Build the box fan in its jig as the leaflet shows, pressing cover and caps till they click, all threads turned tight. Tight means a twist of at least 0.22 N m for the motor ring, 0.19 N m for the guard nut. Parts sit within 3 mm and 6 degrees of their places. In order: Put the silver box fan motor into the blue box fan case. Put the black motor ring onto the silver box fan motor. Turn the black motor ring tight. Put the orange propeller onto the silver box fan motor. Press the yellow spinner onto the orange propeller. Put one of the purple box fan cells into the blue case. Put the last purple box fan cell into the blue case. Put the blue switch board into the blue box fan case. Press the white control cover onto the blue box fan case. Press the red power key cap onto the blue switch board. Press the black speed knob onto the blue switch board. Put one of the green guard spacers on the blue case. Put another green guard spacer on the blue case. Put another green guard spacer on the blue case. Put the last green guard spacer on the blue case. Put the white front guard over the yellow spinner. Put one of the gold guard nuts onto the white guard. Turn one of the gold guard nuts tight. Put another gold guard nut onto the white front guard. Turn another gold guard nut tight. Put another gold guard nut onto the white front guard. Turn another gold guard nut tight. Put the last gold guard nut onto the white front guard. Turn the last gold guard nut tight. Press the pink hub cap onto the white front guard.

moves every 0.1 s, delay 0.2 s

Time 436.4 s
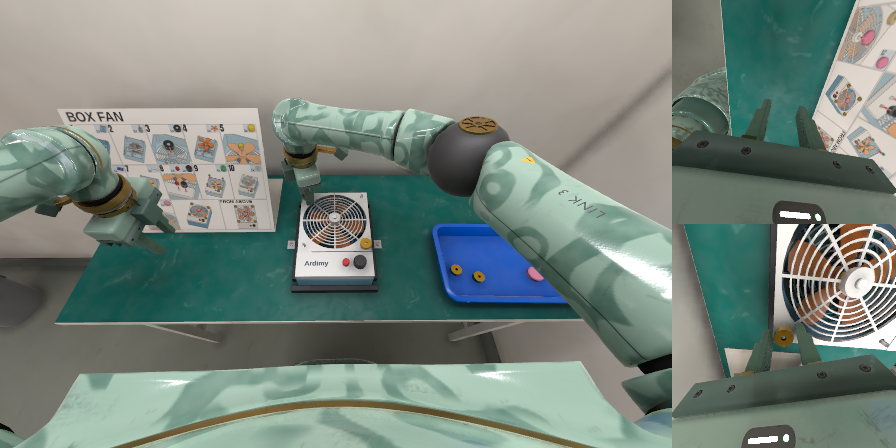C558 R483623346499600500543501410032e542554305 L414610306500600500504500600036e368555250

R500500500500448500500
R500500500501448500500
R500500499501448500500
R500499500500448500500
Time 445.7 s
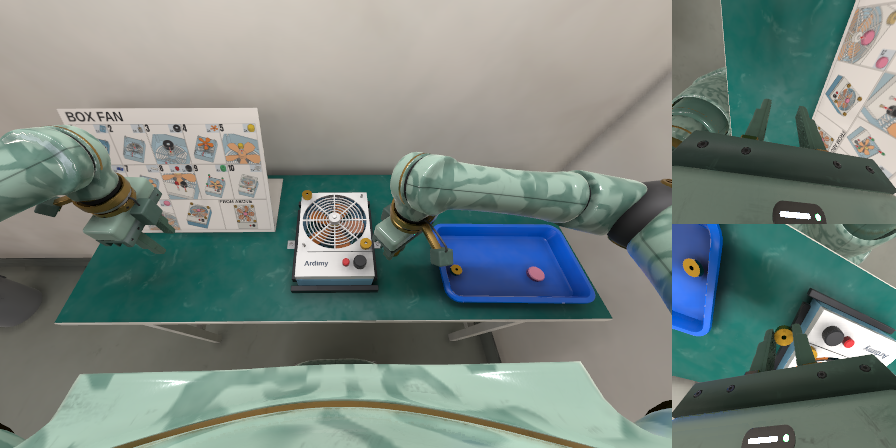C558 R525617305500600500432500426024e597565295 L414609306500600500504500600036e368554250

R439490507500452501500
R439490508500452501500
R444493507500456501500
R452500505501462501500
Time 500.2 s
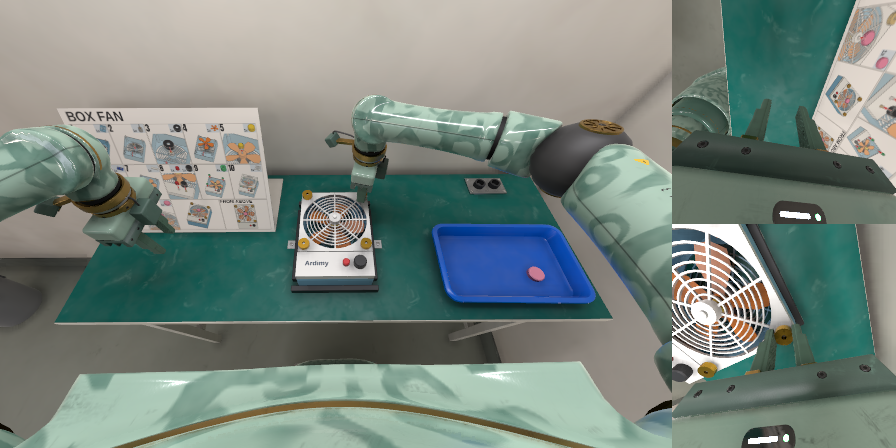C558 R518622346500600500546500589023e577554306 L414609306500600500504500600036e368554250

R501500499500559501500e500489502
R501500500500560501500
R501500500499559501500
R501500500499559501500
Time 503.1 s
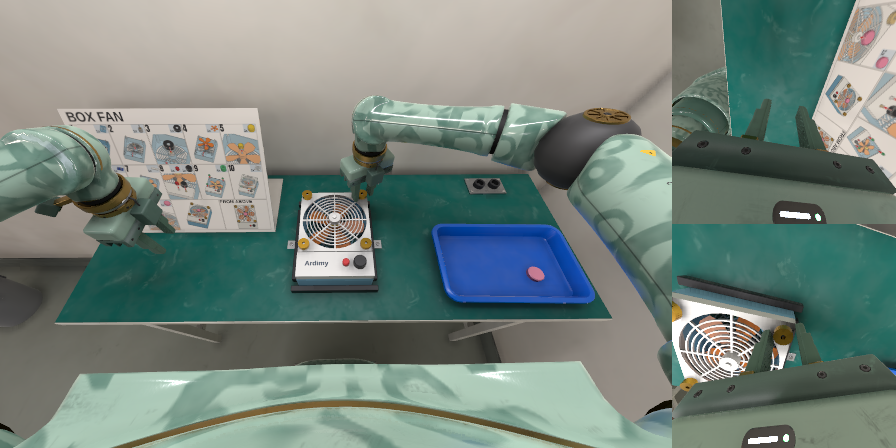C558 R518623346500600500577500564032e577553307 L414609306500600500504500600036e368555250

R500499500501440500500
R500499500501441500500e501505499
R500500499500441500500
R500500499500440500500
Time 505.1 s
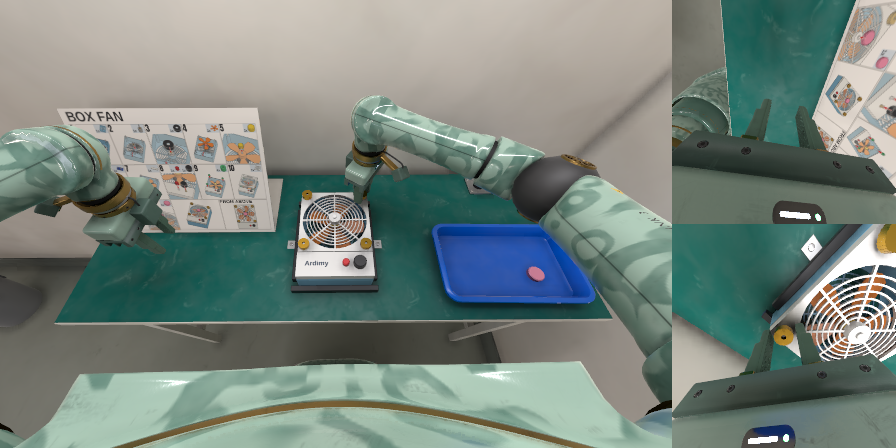C558 R518622346499600500447500415031e576565303 L414609306500600500504500600036e368554250

hold
R500500499500505500500
R500500499500525500500
R500500499500547500500e502492503
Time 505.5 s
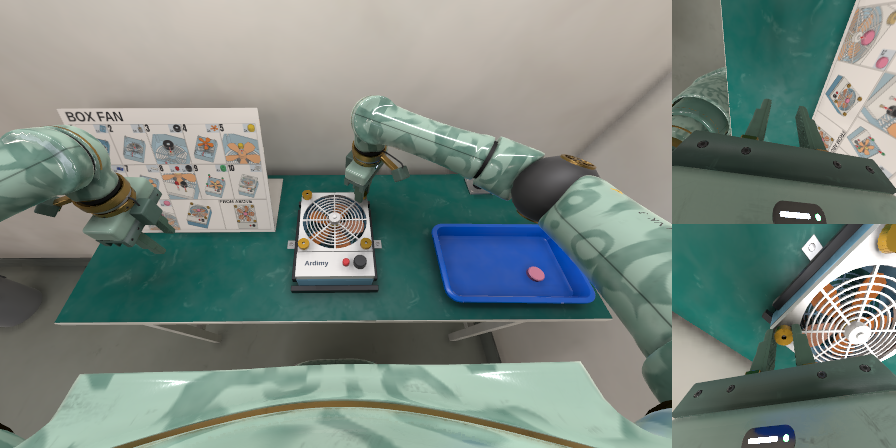C558 R518622346499600500444500417023e576565303 L414609306500600500504500600036e368554250

R500500499500557500500
R500500499500560500500
R500500499500560500500
R500500499500560501500
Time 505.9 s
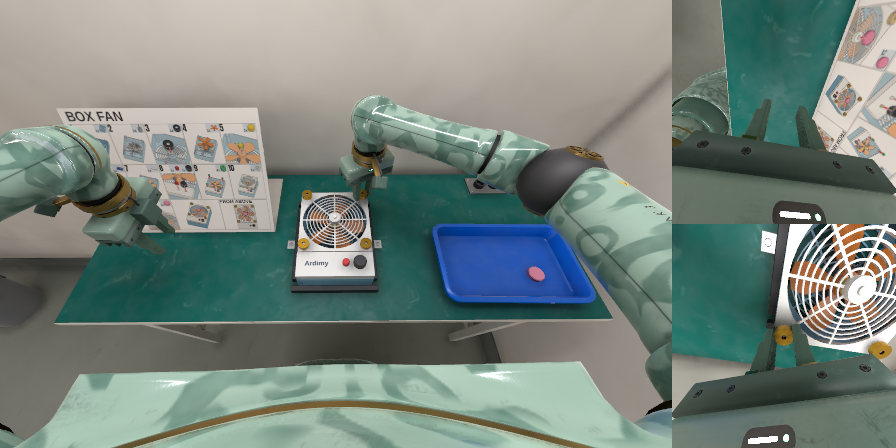C558 R518622346500600500402500481023e577562304 L414609306500600500504500600036e368554250

R500500499500559501500
R500500499499560501500
R500500499499560501500
R500500499500560500500
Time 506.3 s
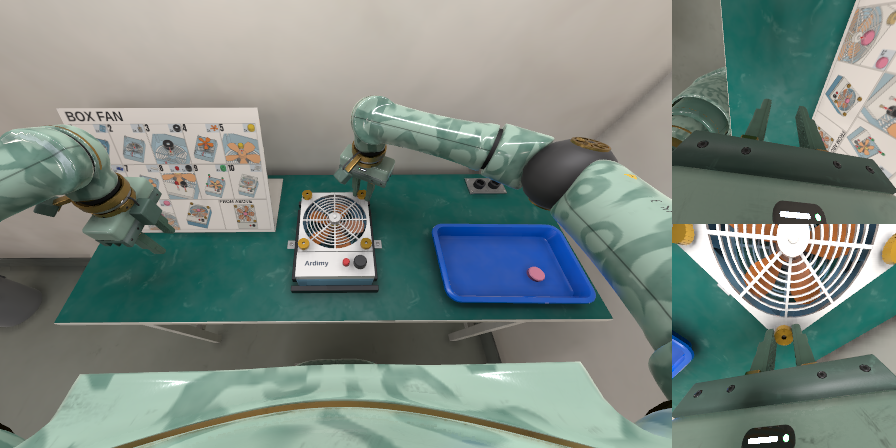C558 R518622346499600500424499565023e577559305 L414609306500600500504500600036e368554250

R501500500500559500500
R501500500500560500500
R501500500500560500500e499489503
R501500500499560500500
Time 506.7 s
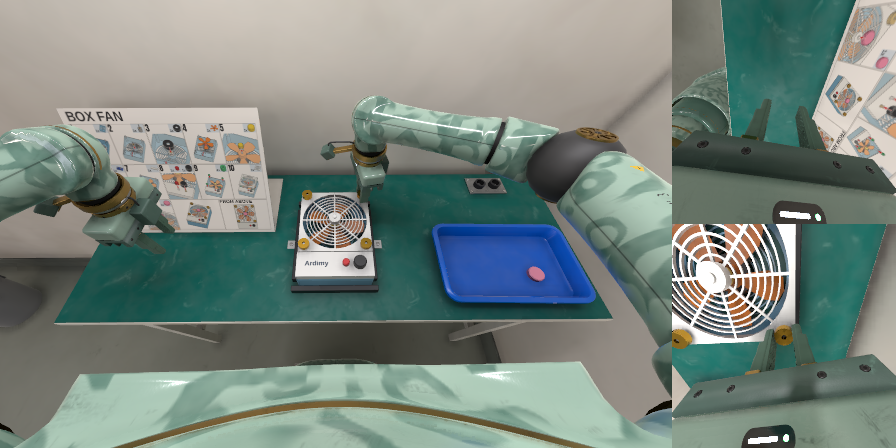C558 R518622346499600501503500600023e577556306 L414609306500600500504500600036e368554250

R501500499499559500500
R501500500500560500500
R501500500500560500500
R501500500500560501500
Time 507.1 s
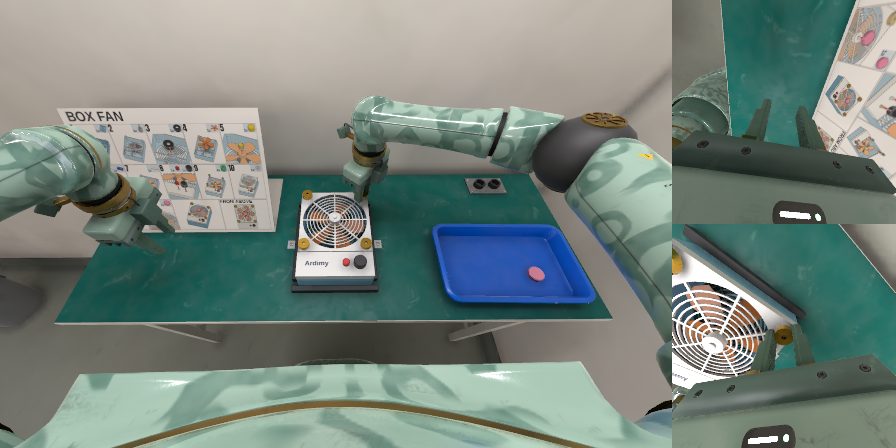C558 R518622346500600500580500560023e577552307 L414609306500600500504500600036e368554250

R501500500500559501500
R501500500500560500500
R501500500500560500500
R501500500500559500500e497487502
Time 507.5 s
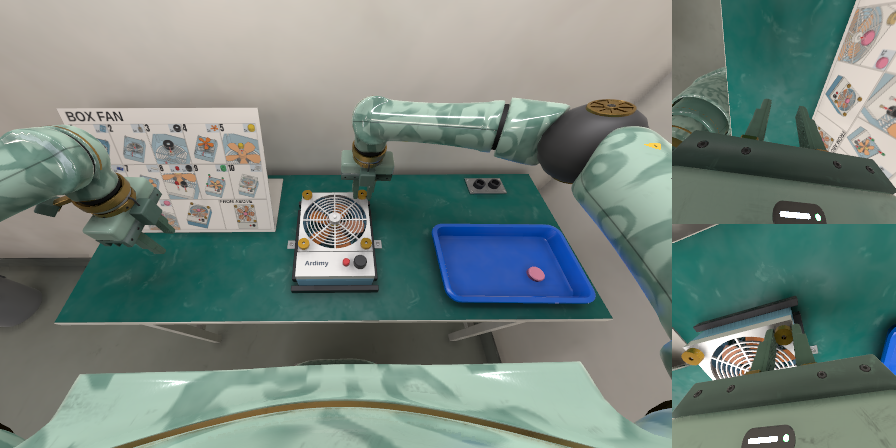C558 R518623346500600500596500473023e576548308 L414609306500600500504500600036e368554250

R501500500500560500500
R501500500500556500500
R501500500500534500500
R501500500500512500500
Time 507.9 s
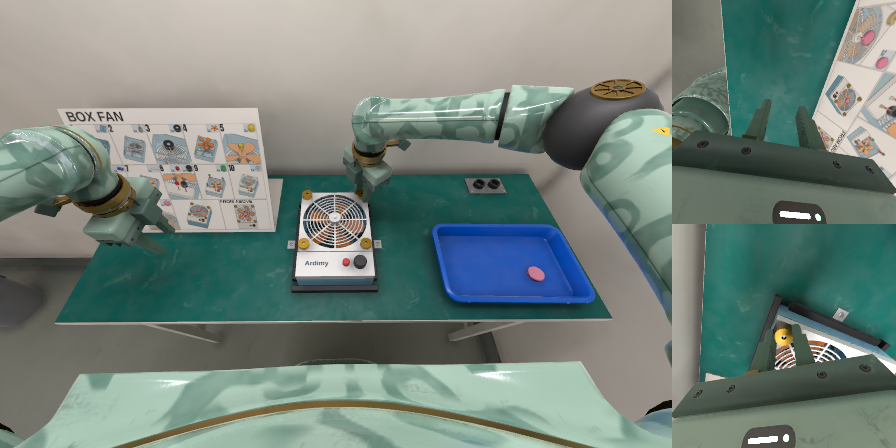C558 R518623346500600500542500409023e575543309 L414609306500600500504500600036e368554250

R500500500500502500500
hold
R501500500500500500510
hold
hold
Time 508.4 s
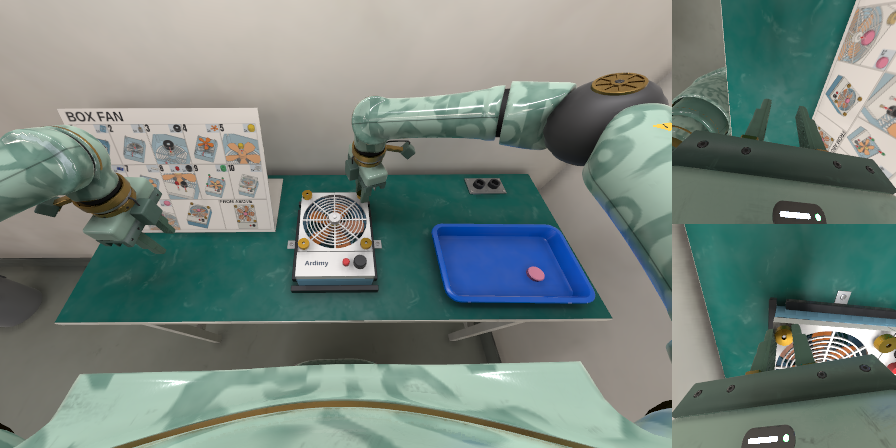C558 R518623346500600500532500405022e575543309 L414609306500600500504500600036e368554250

R499499499
R499499499500496500500
R500499499500476500500
R500500500500455500500
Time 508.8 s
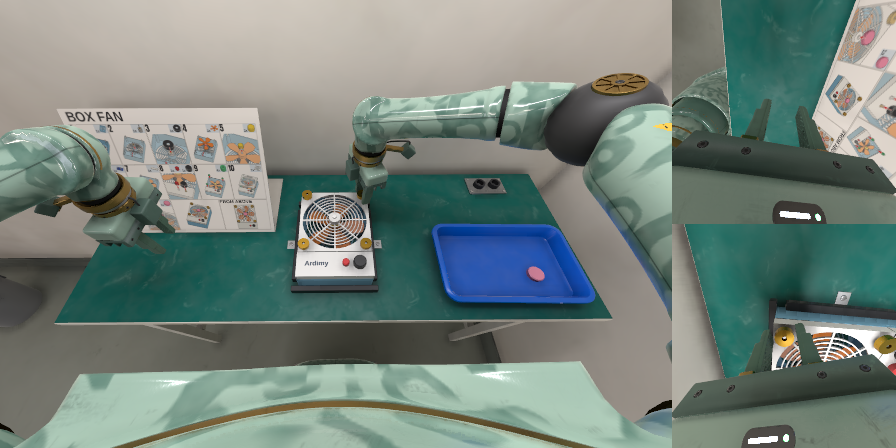C558 R518623346500600500532500405032e575543308 L414609306500600500504500600036e368554250

R500500500500445500500
R500499500500443500500
R500500499500443500500
R500500499501443500500
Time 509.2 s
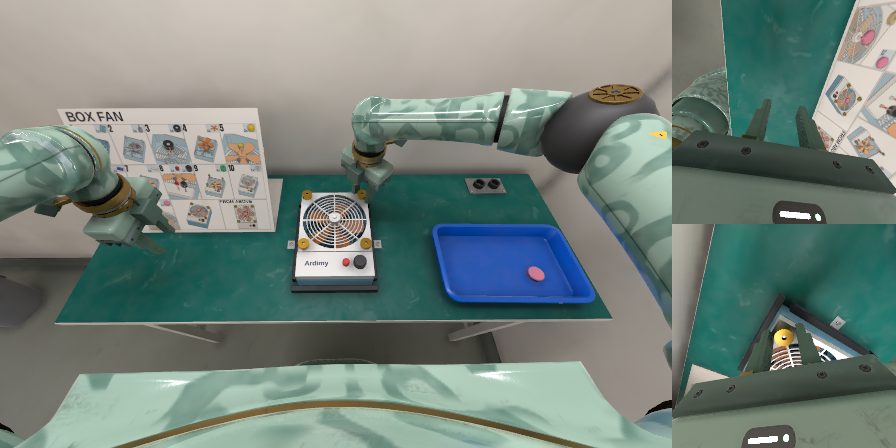C558 R518623346500600500584500445032e576547308 L414609306500600500504500600036e368554250

R500499500501444500500
R500499500500443500500
R500500499500444500500
R500500499500443500500e500505499
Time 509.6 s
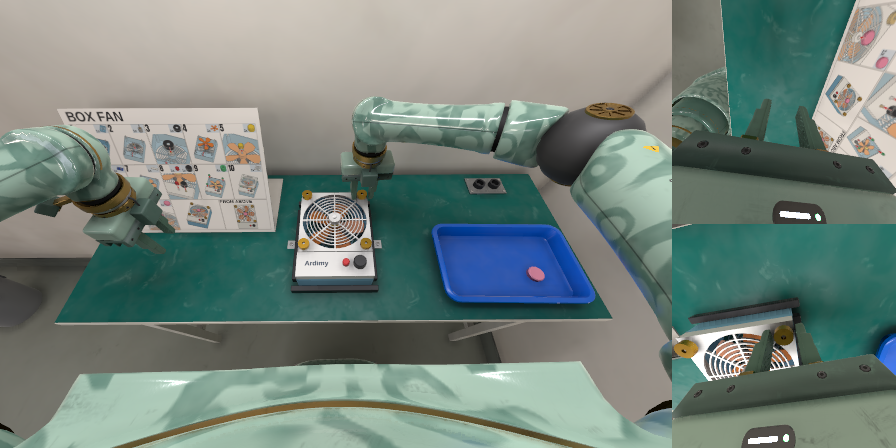C558 R518623346499600500596501527032e577551307 L414609306500600500504500600036e368554250

R500500500501443499500
R500500500501443499500
R500500499500444500500
R500499499500443500500
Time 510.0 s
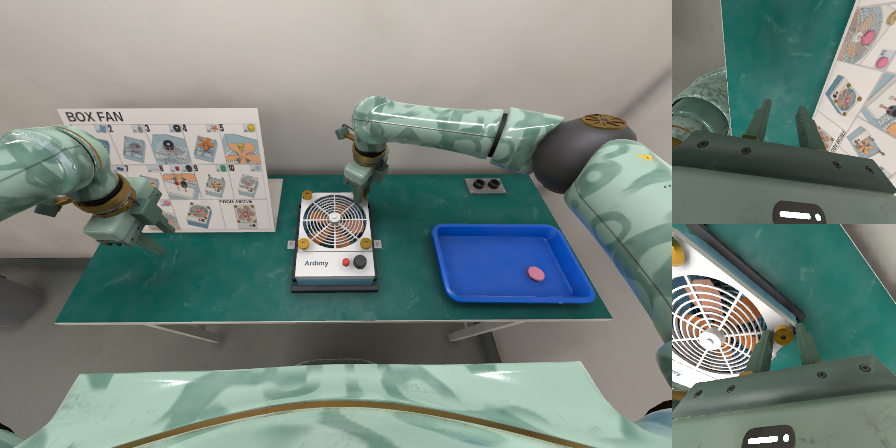C558 R518623346500600500542500591032e577554306 L414609306500600500504500600036e368555250

R501500499500443500500
R500499500501443500500
R500499500501443500500
R500500500500443499500
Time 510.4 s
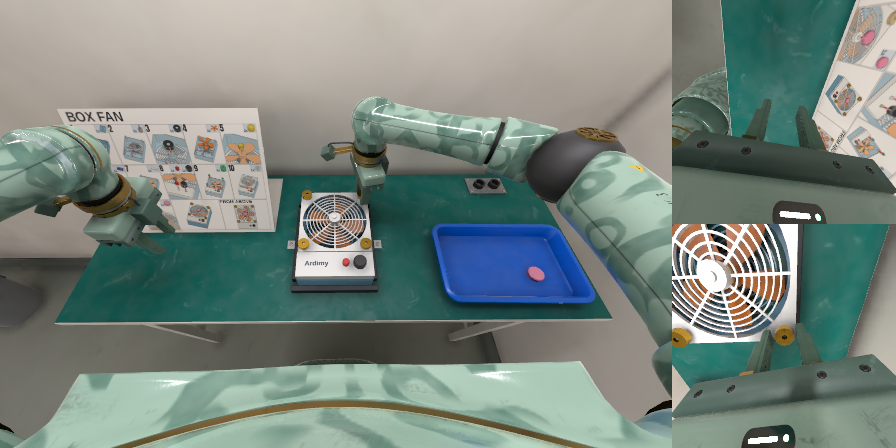C558 R518623346499600500459500591032e577558305 L414609306500600500504500600036e368554250

R500500499500442499500
R500500499500443500500
R500499500501444500500
R500500500501447500500
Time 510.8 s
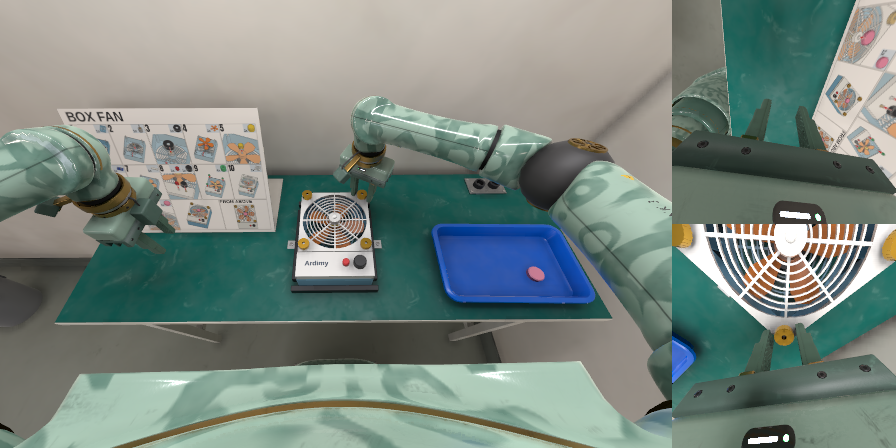C558 R518623346500600500404500528032e577561304 L414609306500600500504500600036e368554250

R500500500500467500500
hold
R500499499
hold
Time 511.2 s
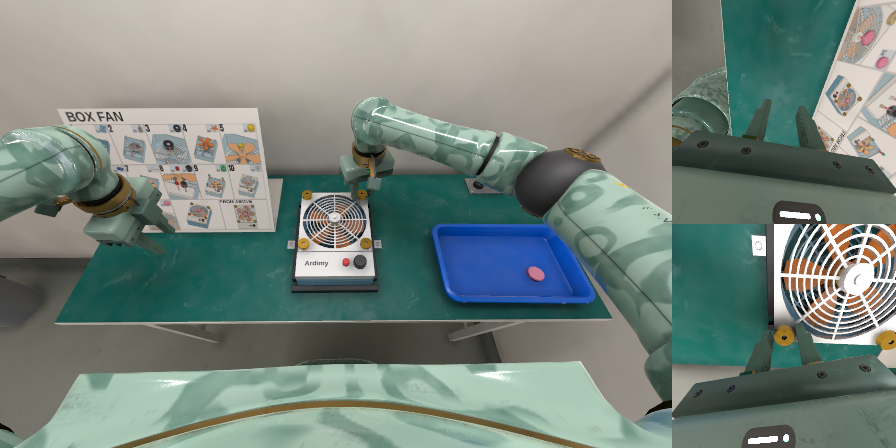C558 R518623346500600500405500468032e576563304 L414609306500600500504500600036e368554250

R501499500500500500468
hold
R500500500
hold
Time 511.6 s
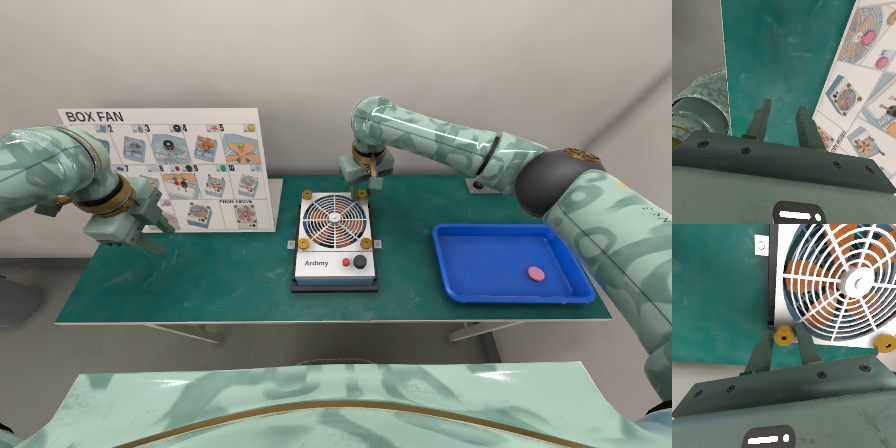C558 R518623346500600500405500468023e576563304 L414609306500600500504500600036e368554250

R500500500500504500500
R500500500500524500500
R500500500500546500500
R500500500500555500500
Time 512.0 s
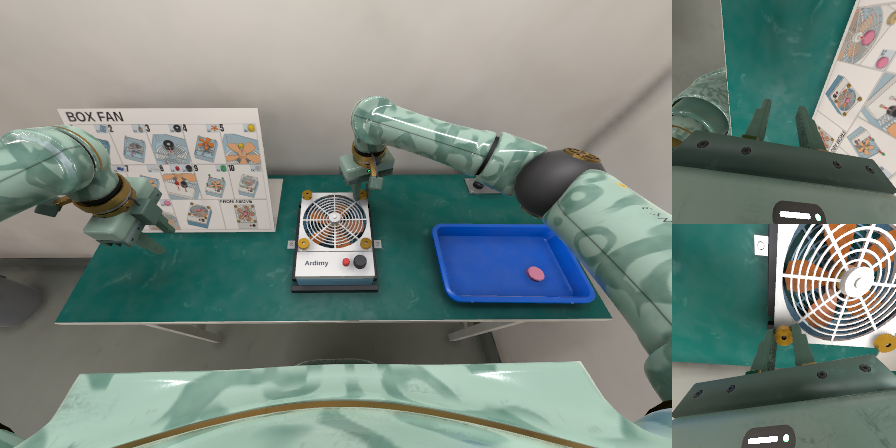C558 R518623346500600500403500474022e576563304 L414609306500600500504500600036e368555250

R501500500500557500500e502490503
R501500500500557500500
R501500500500558500500
R501500500500558500500
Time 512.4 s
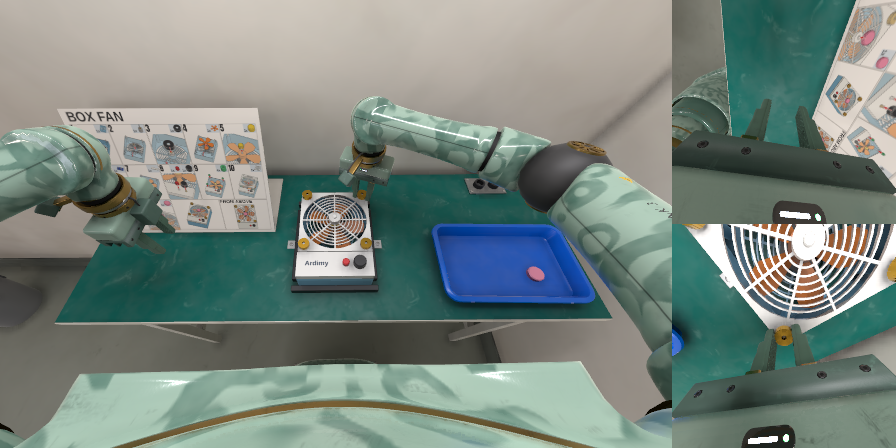C558 R518623346500600500415500553022e577559305 L414609306500600500504500600036e368555250

R501500500500557500500
R501500500500557500500
R501500500500557500500
R501500500500557500500
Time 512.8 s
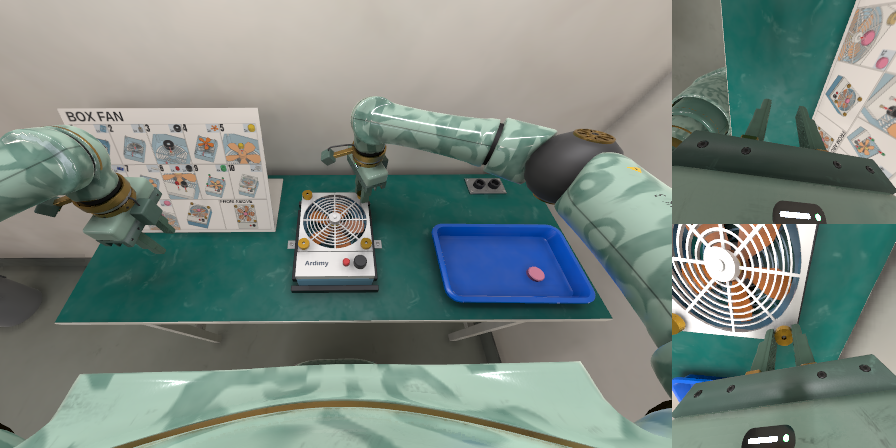C558 R518623346500600500486500599022e577556306 L414609306500600500504500600036e368554250

R501500499500557501500
R501500499500558501500
R501500499500558500500
R501500499499557500500e498489503
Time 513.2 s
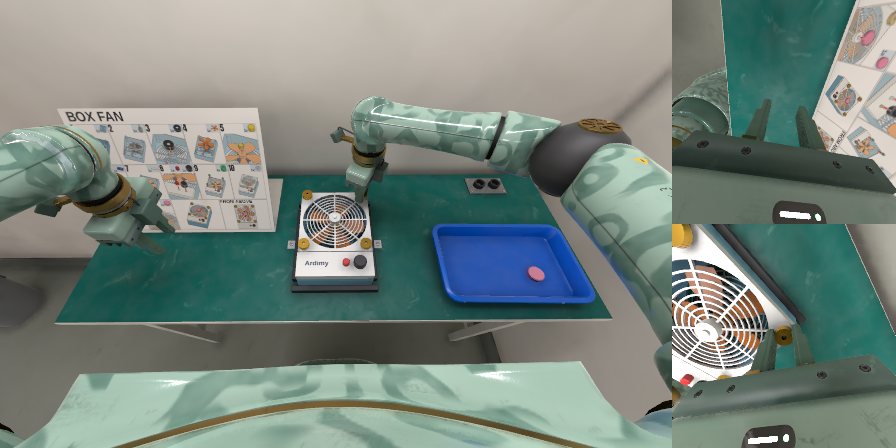C558 R518623346499600501566500575022e577553306 L414609306500600500504500600036e368554250

R501500499499553501500
R501500499500534500500
R501500499500514500500
hold
